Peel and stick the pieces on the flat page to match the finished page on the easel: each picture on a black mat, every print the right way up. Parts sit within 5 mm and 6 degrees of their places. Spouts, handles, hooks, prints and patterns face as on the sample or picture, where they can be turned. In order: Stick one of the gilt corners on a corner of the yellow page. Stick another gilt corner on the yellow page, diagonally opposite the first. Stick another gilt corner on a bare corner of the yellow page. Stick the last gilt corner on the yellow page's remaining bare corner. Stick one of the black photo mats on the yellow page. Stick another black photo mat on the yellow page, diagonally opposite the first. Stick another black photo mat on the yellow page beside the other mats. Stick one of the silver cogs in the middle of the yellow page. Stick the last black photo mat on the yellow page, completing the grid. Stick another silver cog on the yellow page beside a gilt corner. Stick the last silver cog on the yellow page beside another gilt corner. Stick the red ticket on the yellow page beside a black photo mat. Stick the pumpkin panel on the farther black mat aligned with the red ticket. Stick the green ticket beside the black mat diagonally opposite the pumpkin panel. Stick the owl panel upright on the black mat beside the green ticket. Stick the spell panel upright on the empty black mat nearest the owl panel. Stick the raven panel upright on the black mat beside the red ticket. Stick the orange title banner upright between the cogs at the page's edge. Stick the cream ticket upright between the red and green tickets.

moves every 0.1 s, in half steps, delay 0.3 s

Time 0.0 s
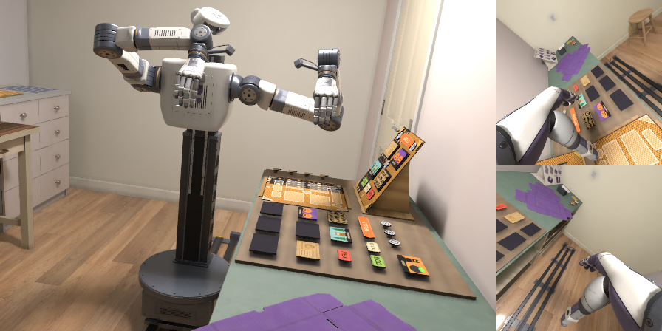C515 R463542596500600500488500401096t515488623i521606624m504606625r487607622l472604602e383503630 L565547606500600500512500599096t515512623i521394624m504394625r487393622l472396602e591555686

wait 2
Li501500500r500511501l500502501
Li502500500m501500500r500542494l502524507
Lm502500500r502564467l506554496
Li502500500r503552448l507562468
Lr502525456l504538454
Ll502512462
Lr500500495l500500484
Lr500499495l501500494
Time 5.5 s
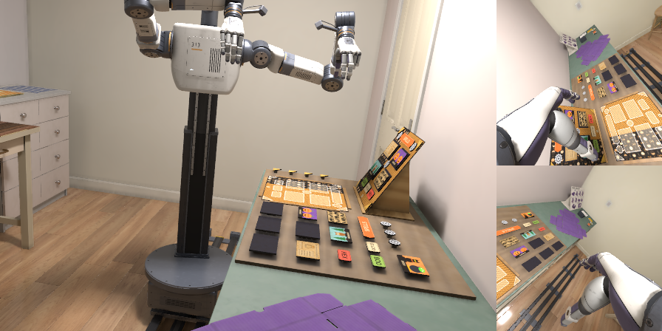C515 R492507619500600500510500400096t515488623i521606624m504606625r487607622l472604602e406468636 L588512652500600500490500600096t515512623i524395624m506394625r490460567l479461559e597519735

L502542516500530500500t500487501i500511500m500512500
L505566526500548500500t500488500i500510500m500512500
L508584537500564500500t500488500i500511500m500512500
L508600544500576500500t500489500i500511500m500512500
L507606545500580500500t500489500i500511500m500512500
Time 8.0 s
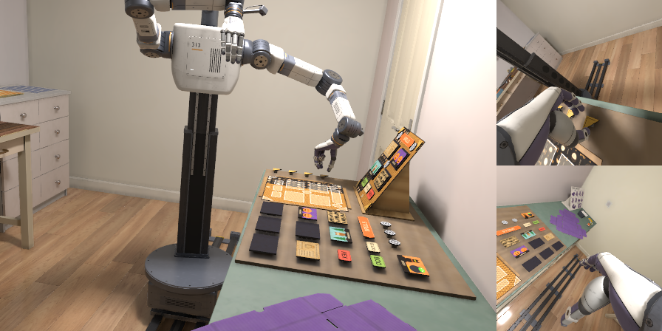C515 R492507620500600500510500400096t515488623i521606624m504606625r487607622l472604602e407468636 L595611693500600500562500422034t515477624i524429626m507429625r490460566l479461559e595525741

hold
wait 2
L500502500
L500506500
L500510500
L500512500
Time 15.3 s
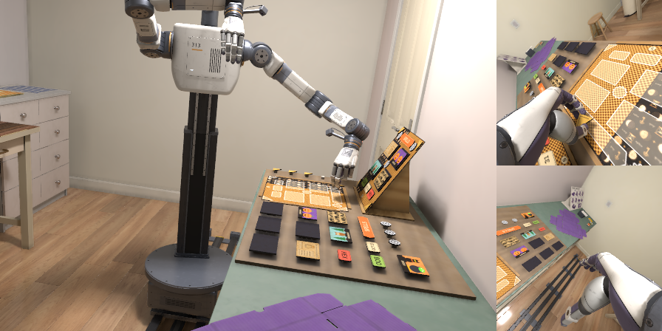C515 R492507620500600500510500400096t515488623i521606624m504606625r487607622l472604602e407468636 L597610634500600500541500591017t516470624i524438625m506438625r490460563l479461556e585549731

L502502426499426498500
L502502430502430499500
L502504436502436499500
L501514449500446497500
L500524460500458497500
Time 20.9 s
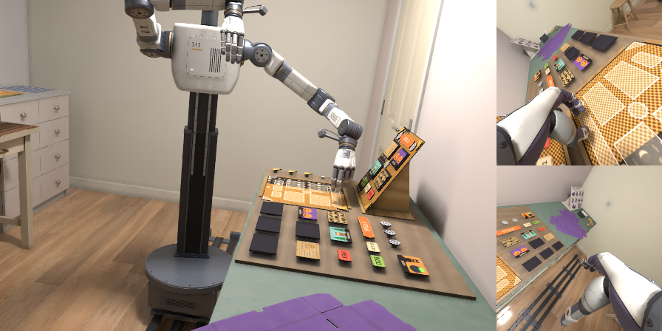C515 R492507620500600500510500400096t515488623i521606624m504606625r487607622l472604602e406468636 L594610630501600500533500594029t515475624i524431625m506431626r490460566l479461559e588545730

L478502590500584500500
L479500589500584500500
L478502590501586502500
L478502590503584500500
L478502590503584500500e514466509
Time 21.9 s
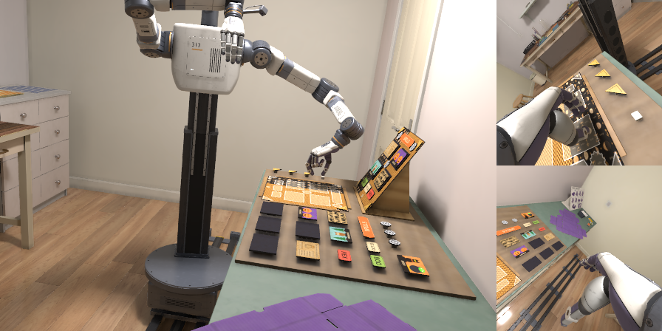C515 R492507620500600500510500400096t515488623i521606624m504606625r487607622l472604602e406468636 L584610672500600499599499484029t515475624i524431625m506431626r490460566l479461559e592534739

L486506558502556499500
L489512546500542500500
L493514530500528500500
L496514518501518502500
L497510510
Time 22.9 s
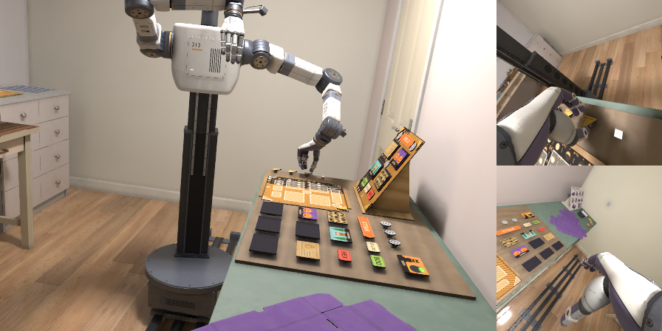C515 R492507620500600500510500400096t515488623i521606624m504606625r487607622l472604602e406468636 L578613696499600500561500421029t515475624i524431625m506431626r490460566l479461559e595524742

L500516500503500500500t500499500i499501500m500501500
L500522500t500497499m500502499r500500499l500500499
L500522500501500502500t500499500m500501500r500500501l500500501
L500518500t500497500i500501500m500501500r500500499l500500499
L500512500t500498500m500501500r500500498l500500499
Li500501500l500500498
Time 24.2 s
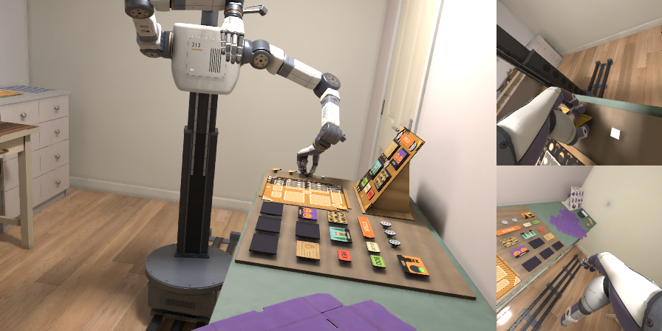C515 R492507620500600500510500400096t515488623i521606624m504606625r487607622l472604602e406468636 L578619696499600501561501421022t515471624i523434625m506434625r490460566l478461559e593530741

Lt500498500i500501500r500500499l500500499
L502500499t500501500r500500501l500500501
L504500495t500498500i500501500m500501500r500500499l500500499
L505500494r500500499
Li500502500r500500498l500500498
Lt500502500m500502500r500500501l500500501
L502502499i500504499
Li500504499m500503499
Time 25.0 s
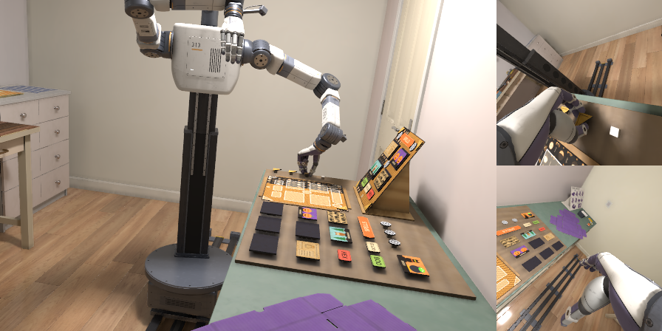C515 R492507620500600500510500400096t515488623i521606624m504606625r487607622l472604602e406468636 L578618695499600501561502421020t515468624i524433626m506434626r490460565l478461558e593530741

L500500500i500505499
Lm500504499
L502500499
Li499500500m500501500
Lt500499500i500499500m500499500
hold
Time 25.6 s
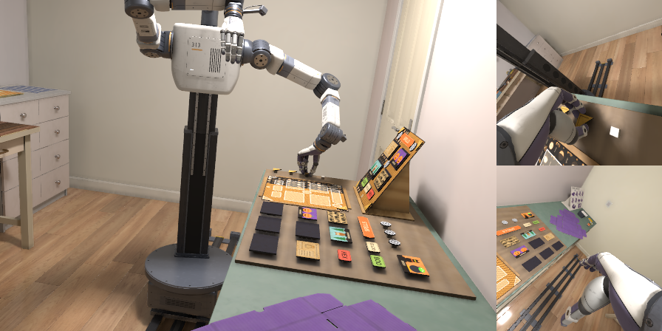C515 R492507620500600500510500400096t515488623i521606624m504606625r487607622l472604602e406468636 L578618695499600501561501421019t515470624i524437625m506436625r490460566l478461559e593530741

Li500499500m500499500
hold
hold
L497494500
L493486498
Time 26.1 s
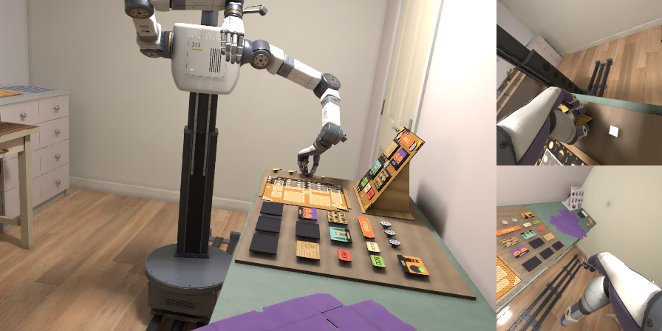C515 R492507620500600500510500400096t515488623i521606624m504606625r487607622l472604602e406468636 L578618695499600501561501421019t515470624i524437625m506436625r490460566l478461559e593530741

L482474493
L469468486
L449466479
L429472473499500498500
L409482466
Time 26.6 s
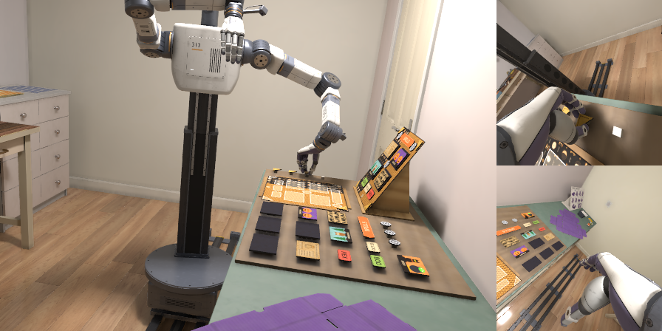C515 R492507620500600500510500400096t515488623i521606624m504606625r487607622l472604602e406468636 L577616694499600501561501421019t515470624i524436625m506436625r490460566l478461559e594528741

L398492462
L396498459
L404504463
L420514468
L435524474
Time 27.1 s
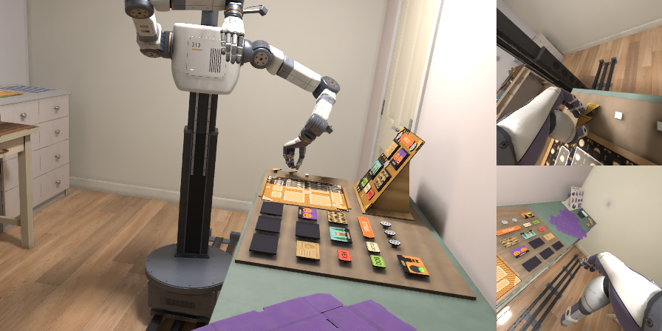C515 R492507620500600500510500400096t515488623i521606624m504606625r487607622l472604602e407468636 L559610688500600500561500421019t515470624i524436625m506436625r490460566l478461559e592535737

L457532483
L473534491
L488530497
L496522498
hold
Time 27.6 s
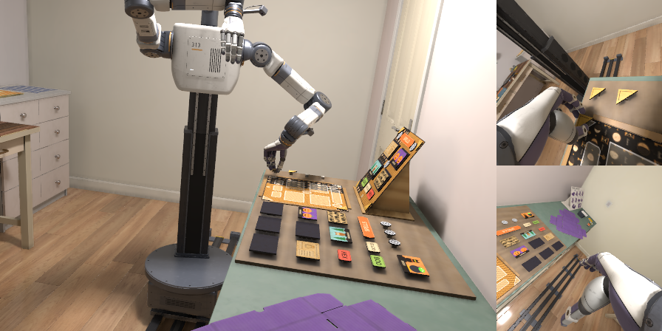C515 R492507620500600500510500400096t515488623i521606624m504606625r487607622l472604602e407468636 L541614680500600501561500421019t515470624i524436625m506436625r490460566l478461559e584551730

L500504500
hold
hold
hold
hold
hold
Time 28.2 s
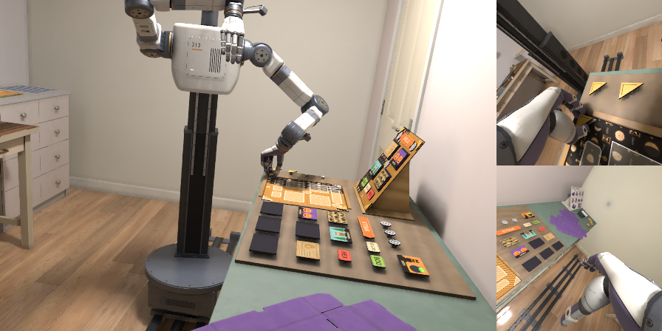C515 R492507620500600500510500400096t515488623i521606624m504606625r487607622l472604602e406468636 L539619680500600500561500421019t515470624i524436625m506436625r490460566l478461559e582554729

L500502500
L500504500t500502500i500498500m500498500
hold
L500502500
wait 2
L500494500
L498488501
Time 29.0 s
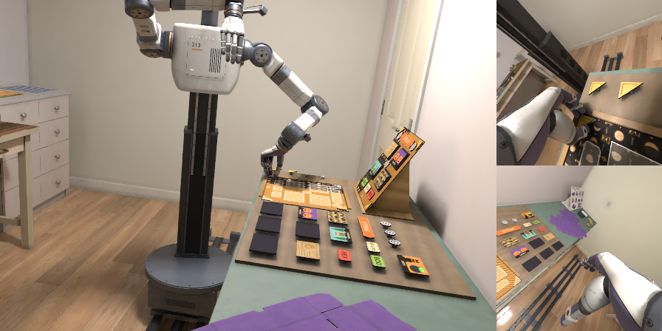C515 R492507620500600500510500400096t515488623i521606624m504606625r487607622l472604602e406468636 L539619680500600500561500421023t515472624i524434625m506434625r490460566l478461559e582554729

L494486505505500504500
L487490510512500509500e501498492
L484494512515500514500e502498483
L484500512517500512500e501500484
L489510508512500509500
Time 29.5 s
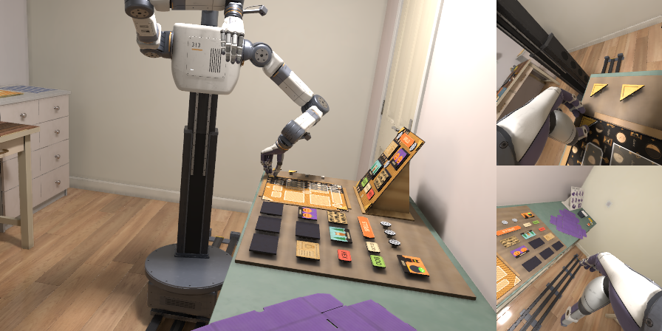C515 R492507620500600500510500400096t515488623i521606624m504606625r487607622l472604602e406468636 L538617680498600502561503421023t515472624i524434625m506434625r490460566l478461559e582554729

L494514505506500505500
L497512502
hold
hold
hold
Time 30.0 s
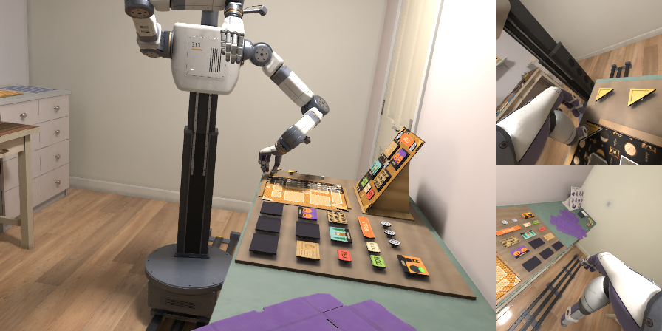C515 R492507620500600500510500400096t515488623i521606624m504606625r487607622l472604602e406468636 L535618683491599512560515422023t516472624i524434625m506434625r490460566l478461559e582554727

R490500497 L502496503499500498500t499500500
R476500498 L505482506498498497500t498503500i500497500m500497500
R451500495 L516464511494496495500
R427498493 L526456515490494493500t500502500
R404498490 L539466521488490491500
R393498491 L543482523488490491500
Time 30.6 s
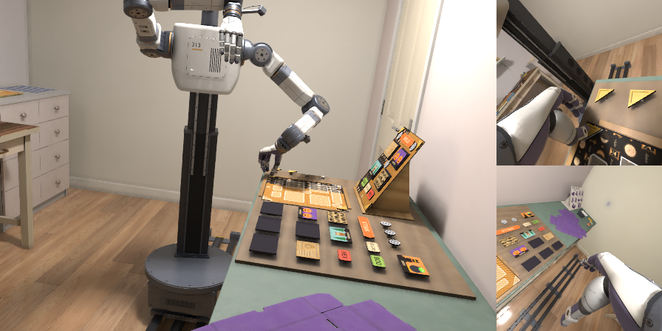C515 R490507619500600500510500400096t515488623i521606624m504606625r487607622l472604602e404468636 L536617683492599510561513422024t515473624i524434625m506434625r490460566l478461559e582553727

R387500490 L535492519491492492500
R386500489 L524496512494494495500
R388500487 L511500504
R388500487
R387500490
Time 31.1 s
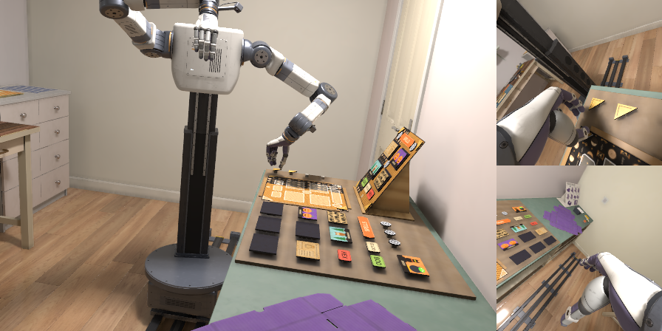C515 R468507617500600500510500400096t515488623i521606624m504606625r487607622l472604602e382471637 L544610687499600501566502425029t515475624i524431625m506431625r490460566l478461559e591539735

R387500490
R389500489
R389500489
R386500489
R389500489
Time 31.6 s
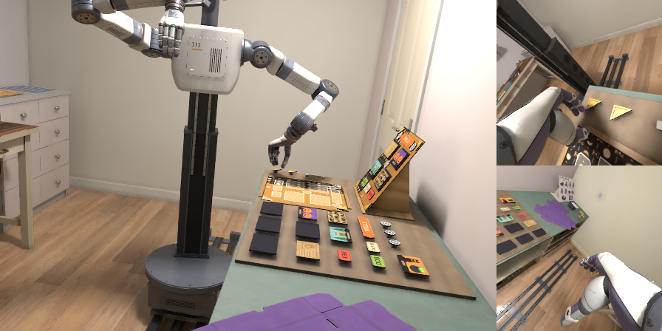C515 R440507615500600500510500400096t515488623i521606624m504606625r487607622l472604602e356477647 L546610688499600500568500426029t515475624i524431625m506431625r490460566l478461559e592537736

R399500489
R411500492
R435500494
R462500496
R483500498
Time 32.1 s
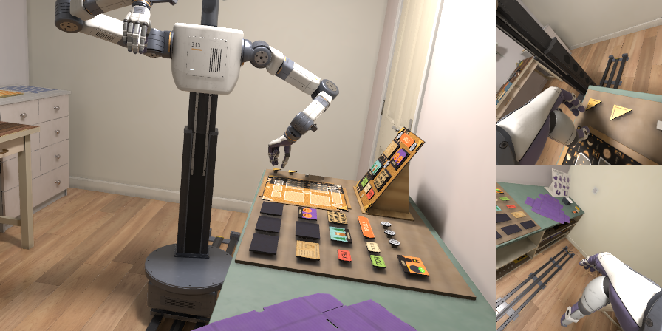C515 R413507612500600500510500401096t515488623i521606624m504606625r487607622l472604602e336486663 L545610688499600500568500426029t515475624i524431625m506431625r490460566l478461559e592537736

hold
L500500500499500498500
hold
hold
B496501497
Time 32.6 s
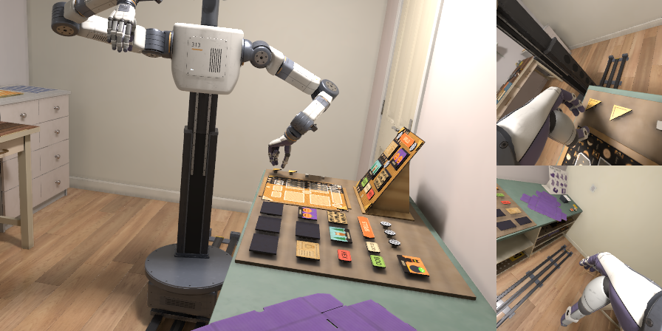C515 R404507611500600500510500401096t515488623i521606624m504606625r487607622l472604602e331489669 L546610688499600500568500426029t515475624i524431625m506431625r490460566l478461559e592537736

B484504490
B468507480
R500496510 B457509474
B457509473
B467506479
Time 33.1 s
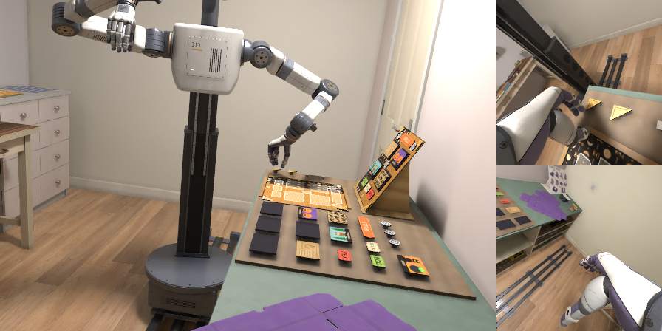C515 R403507613500600500509500400096t515488623i521606624m504606625r487607622l472604602e331489673 L545610688500600500567500426029t515475624i524431625m506431625r490460566l478461559e592536737

B483502489
L500504487503500500500
L499502486
hold
hold
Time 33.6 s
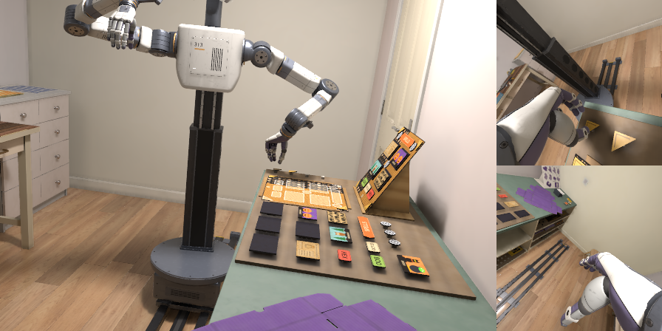C515 R396506639500600499501499400096t515488623i521606624m504606625r487607622l472604602e328489701 L544610702500600499561499421029t515475624i524431625m506431625r490460566l478461559e594536745

hold
L501500504
hold
hold
hold
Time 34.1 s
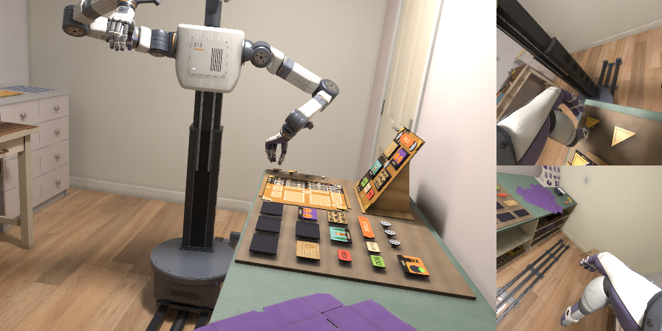C515 R396507636500600500501500400096t515488623i521606624m504606625r487607622l472604602e328489700 L543610700500600500561500421029t515475624i524431625m506431625r490460566l478461559e593537744

hold
L502500499
L502502496
L501514494501498502500
L500528497
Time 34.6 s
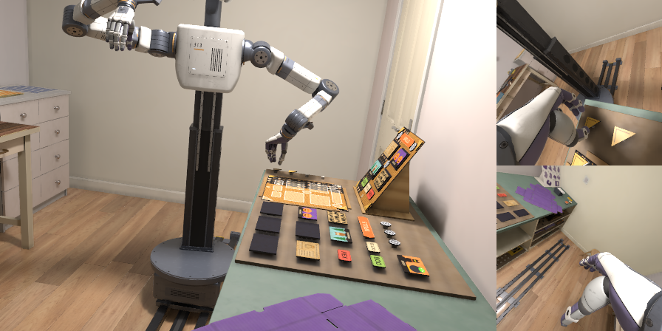C515 R396507636500600500501500400096t515488623i521606624m504606625r487607622l472604602e328489700 L544610700500600500561500421029t515475624i524431625m506431625r490460566l478461559e593537744

L499540498502500503500
L502542499
L500530500
hold
hold
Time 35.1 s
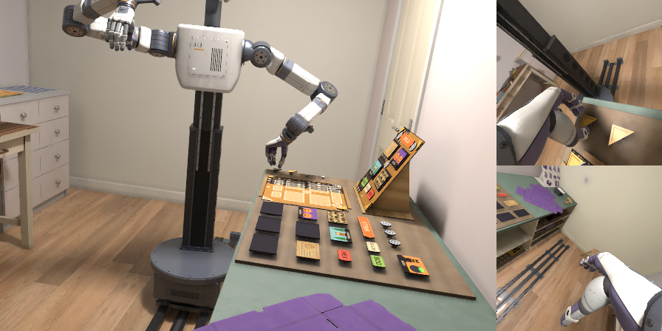C515 R396507636500600500501500400096t515488623i521606624m504606625r487607622l472604602e328489700 L544615700499600501562502421029t515475624i524431625m506431625r490460566l478461559e592540744

Lt500495500i500505500m500505500
Lt500497500i500501500m500501500r500500499
Lt500496500i500504500m500504500r499500500
Lt500499500i500501500m500500499r500500499
Lt500498500i500502500m500501500r500500499l501500499
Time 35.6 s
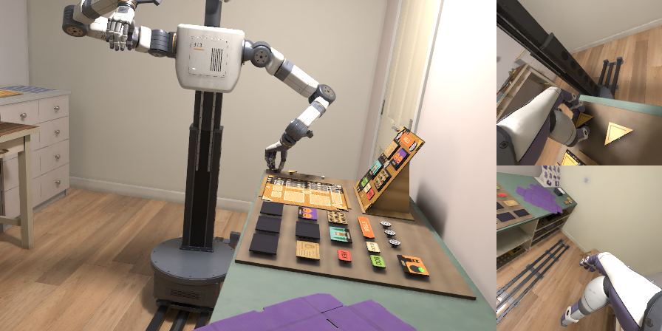C515 R396507636500600500501500400096t515488623i521606624m504606625r487607622l472604602e328489700 L544619700498600501561502421027t515474624i524432625m506432625r490460566l478461559e590543744

Lm500501500r500500498l501500498
Li500502499
L502500496t500498500m500502500r500499498l500500498
L505500494i500502500
hold
Lt500501500r500500502l500500502
Lr500501503l500500502
Lt500498500i499502500m500501500l500500502
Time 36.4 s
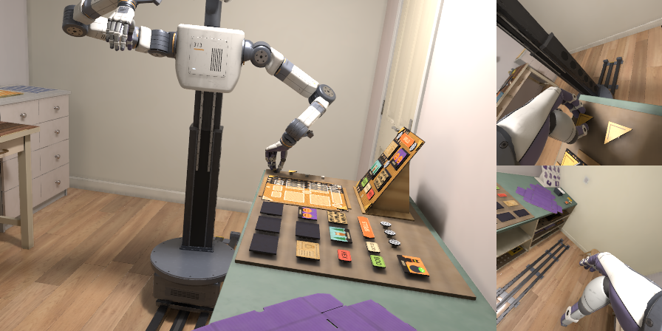C515 R396507636500600500501500400096t515488623i521606624m504606625r487607622l472604602e328489700 L544618699498600501561502421019t515469624i524435625m506436625r490459563l479461557e590543743

Lr499500500
Lt500497499i500502499r500500498l501500499
Lt500496499i500503499m500501500l501500498
hold
Lm500502500r500499499
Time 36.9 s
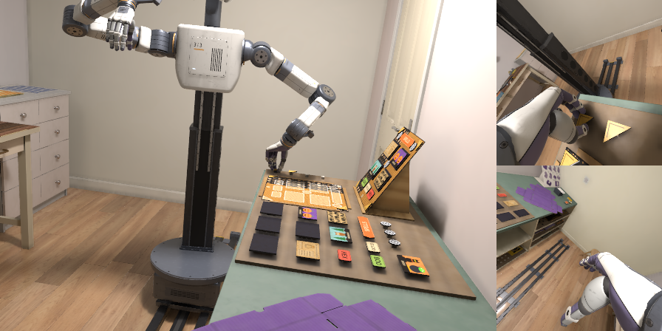C515 R396507636500600500501500400096t515488623i521606624m504606625r487607622l472604602e328489700 L544618699498600501561502421018t515469625i523436626m506437625r490460565l478461559e590543743

hold
hold
L500494497500498500500
L500486493500496500500
L498474481499490498500
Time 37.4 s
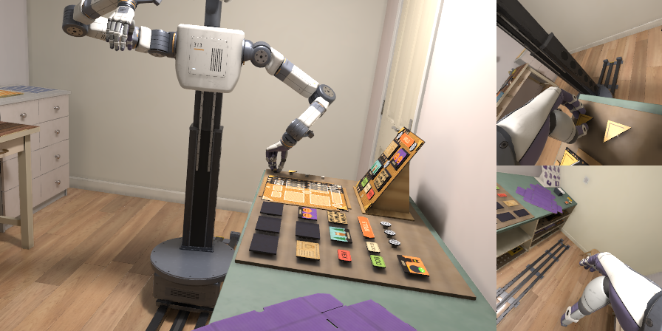C515 R396507636500600500501500400096t515488623i521606624m504606625r487607622l472604602e328489700 L544618699498600501561502421017t515469624i524437625m506438626r490459563l479461557e590543743

L493468468499484498500
L491468449499474498500
L488472431499464498500
L487482410499454498500
L483490395499446498500
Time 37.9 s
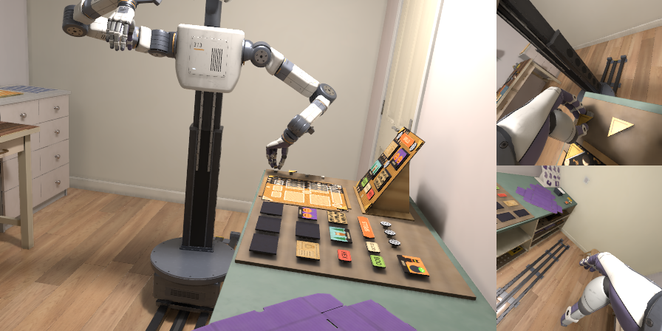C515 R396507636500600500501500400096t515488623i521606624m504606625r487607622l472604602e328489700 L544613695499600501567501426017t515469624i524437625m506438626r490459563l479461557e591542742

L480498385500440500500
L480500377500436500500
L480500377500436500500
L480500375497436500500
L481500376499436498500
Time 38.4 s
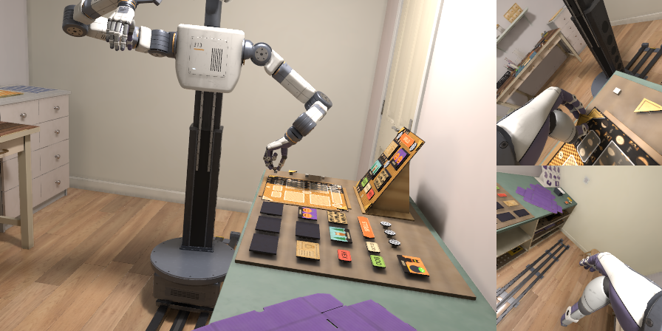C515 R396507636500600500501500400096t515488623i521606624m504606625r487607622l472604602e328489700 L540610671500600501592500460017t515469624i524437625m506438626r490459563l479461557e586550734

L481500376499434498500
L481500379499436498500
L481502379497436500500
L483502388497442500500
L485506401499448498500
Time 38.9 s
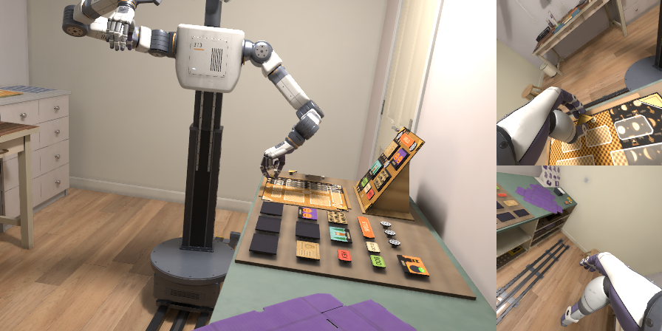C515 R396507636500600500501500400096t515488623i521606624m504606625r487607622l472604602e328489700 L535610641500600501599500514017t515469624i524437625m506438626r490459563l479461557e576559721

L488514421498458497500
L491524439498466497500
L494534459499478498500
L498536474499486498500
L499532488
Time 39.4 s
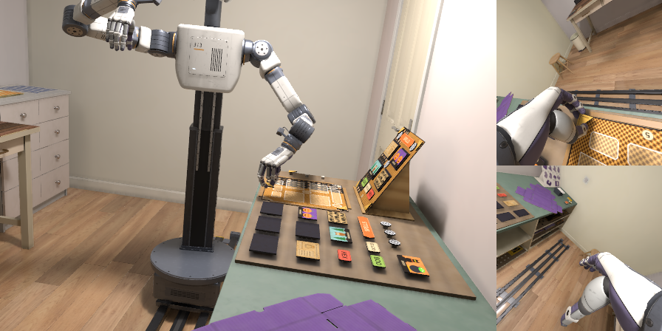C515 R396507636500600500501500400096t515488623i521606624m504606625r487607622l472604602e328489700 L531611617500600501584500554017t515469624i524437625m506438626r490459563l479461557e565563708

L499522496
L500512500
hold
hold
hold
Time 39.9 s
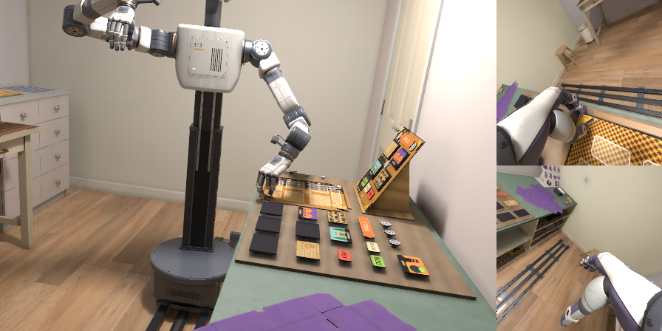C515 R396507636500600500501500400096t515488623i521606624m504606625r487607622l472604602e328489700 L530618612500600500579500561017t515469624i524437625m506438626r490459563l479461557e561565704

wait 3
L500504500498498501500
L500506497t501498500i500501500m500501499
Lt500499500
L500502497501500502500t500501500i500499500m500499500
Lt500503500i500497500m500496501
L500500500
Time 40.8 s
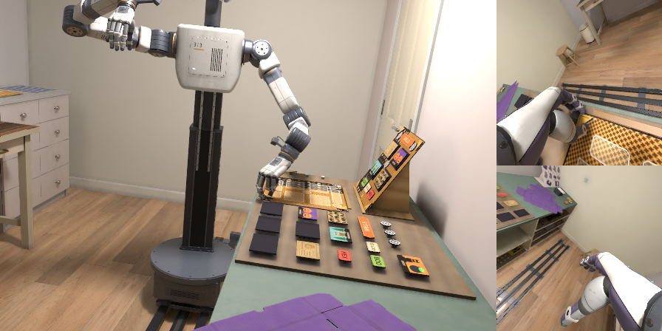C515 R396507636500600500501500400096t515488623i521606624m504606625r487607622l472604602e328489700 L530619612500600499579500562017t515469624i524437625m506438625r490459563l479461557e560566705

Lm500498500
hold
Lm500499500r500500501l500500501
Lm500499500
Lr500500502
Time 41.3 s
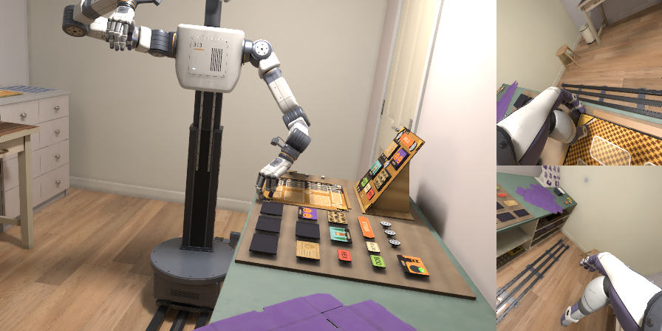C515 R396507636500600500501500400096t515488623i521606624m504606625r487607622l472604602e328489700 L530619611499600500579501562023t515472625i524434626m506434626r490459563l479461557e560566704

Ll500500501
L500494500l500500501
L499488498l500500501
L494486495496500505500r500501501
L489488488491500512500
L485496484486500515500
L485502484486500515500l500500501
L489510488490500513500
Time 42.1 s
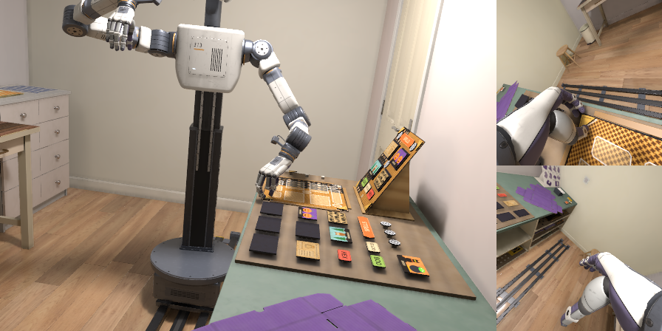C515 R396507636500600500501500400096t515488623i521606624m504606625r487607622l472604602e328489700 L530618611499600499579502562024t515472625i524434626m506434626r490459565l479461559e560565704

L495514494
hold
L497512500
hold
hold
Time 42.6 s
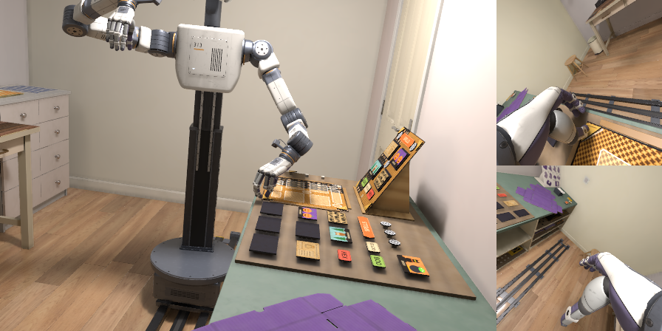C515 R396507636500600500501500400096t515488623i521606624m504606625r487607622l472604602e328489700 L527618608488599491578515561024t516473625i524434626m506434626r490460566l478461560e558567705

hold
L500504503502502499500t499499500
L500496507503504498500t499501500i500498500m500498500
L506484521504510495500t499502500
L513470538504518492500t500503500
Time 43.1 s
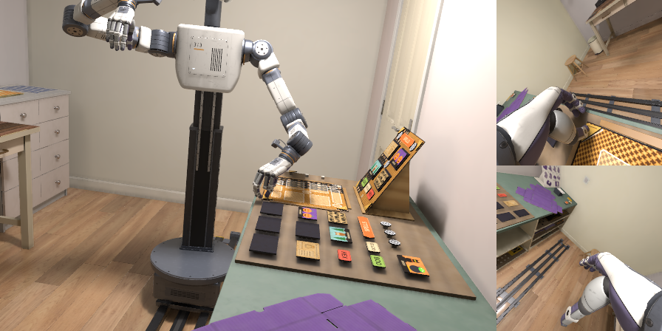C515 R396507636500600500501500400096t515488623i521606624m504606625r487607622l472604602e328489700 L527618608488599491578515561025t515473625i524434626m506434626r490460566l478461560e558567705

L523464563506532491500
L530466583507542490500
L538478599507550490500t501500500
L541490610504556489500
L543498616504560492500
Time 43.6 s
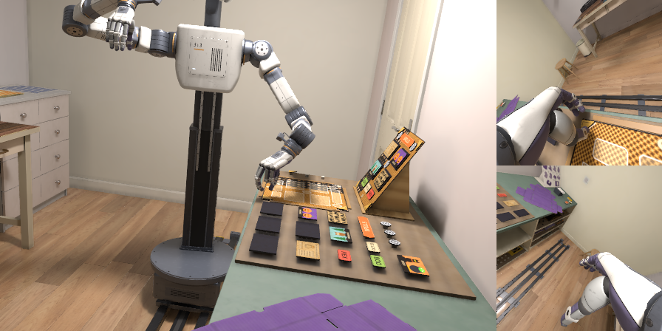C515 R396507636500600500501500400096t515488623i521606624m504606625r487607622l472604602e328489700 L530612617493600496587508549029t514475625i524432626m506432626r490460566l478461560e563565707

L545500619504560495500
R498500501 L545500619502560499500
L545500619500560500500
L544500617500560500500
L545500619502560499500
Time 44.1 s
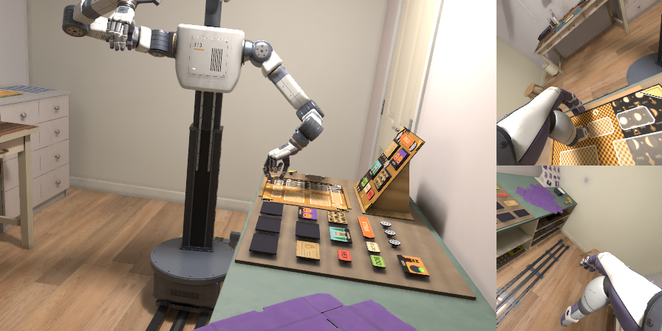C515 R396507636500600500501500400096t515488623i521606624m504606625r487607622l472604602e328489700 L540610643500600500600500504029t515475625i524432626m506432626r490460566l478461560e576559719

L544500617502560499500
L545500619503560500500
L543500616503558500500e535442553
L542502609501554502500
L536508593500548500500
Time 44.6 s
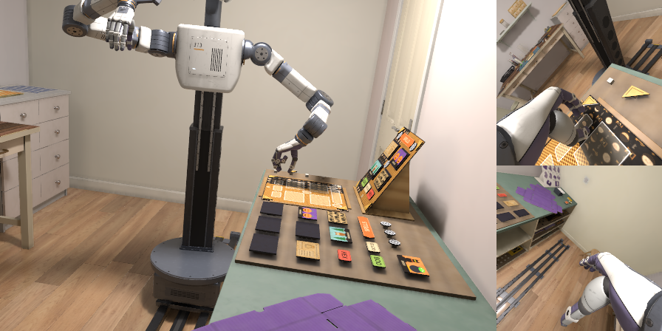C515 R396507636500600500501500400096t515488623i521606624m504606625r487607622l472604602e328489701 L551610672500600499590499456029t515475625i524432626m506432626r490460566l478461560e587548734

L530514575500538500500
L519516551502526499500
L511514532502516499500
L505508514
hold
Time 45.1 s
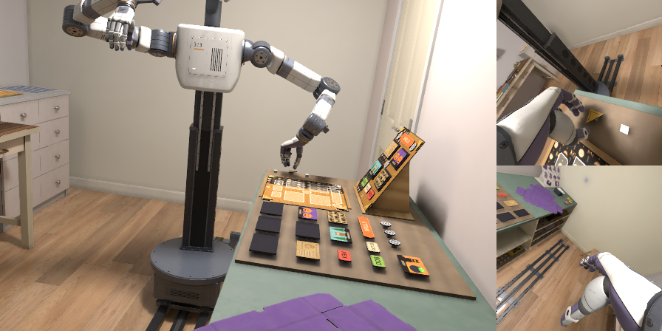C515 R396507636500600500501500400096t515488623i521606624m504606625r487607622l472604602e328489701 L559612695500600499565500424029t515475625i524432626m506432626r490460566l478461560e594534744

hold
hold
L500500500
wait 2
L500508500501502502500
L500516500504502502500t500498500i500502500m500501500
L500524500t500496499i499503499m500502499r500500499l501500499
L500524500501500502500t500499500i500501500m500501500r500499500l501500500
